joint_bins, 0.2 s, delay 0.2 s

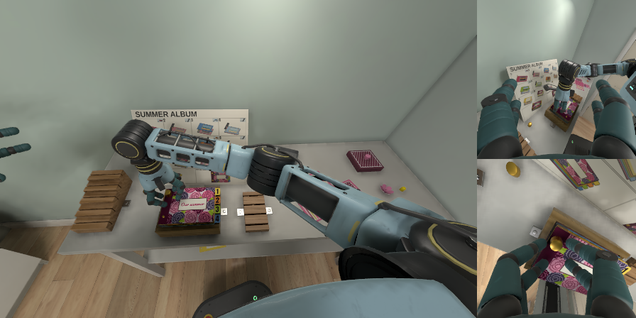R joints 66 -8 -67 67 61 -106 144, 449 85 90, -8 -3 -100, 22 -97 1, 27, tips 18 -22 131, 19 21 131, -19 21 131, -19 -21 131. L joints 27 46 15 90 -57 96 -128, 473 303 339, 22 -97 -15, -93 -25 26, 112, tips 19 66 131, 19 -66 131, -19 -66 131, -19 66 131. Torso joints 668. Base. Head -20 49. Camera 127 -24 565, 62 -23 -75, -34 -94 0

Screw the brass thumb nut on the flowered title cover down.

137 131 115 130 136 136 45 60 128 128 128 128 128 128 128 128 128 128 128 128 128 128 128 128 128 128 128 255 128 128 128 128 128 128 128 128 128 128 128 128 128 128 128 128 128 128
